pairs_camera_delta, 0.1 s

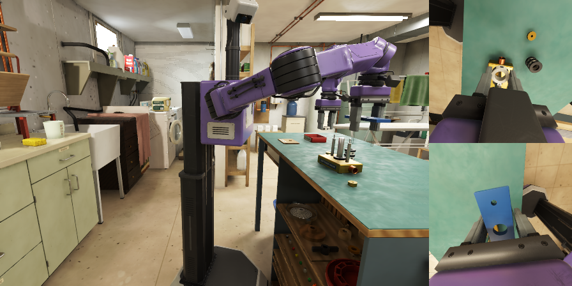R 461 -49 671, 0 98 22, -99 3 -12, 58. L 507 -75 999, -1 97 22, 99 -2 12, 37. Base. Camera 307, 0 -98 -22

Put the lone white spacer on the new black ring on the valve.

R: position x=+0 y=-1 z=+0 rotation rx=+0.0 ry=+0.0 rz=+0.0 grip=-4 | L: position x=+13 y=+7 z=-65 rotation rx=-0.5 ry=+0.1 rz=-0.3 grip=-5 | base forward=+0 left=+0 turn_left=+0.0
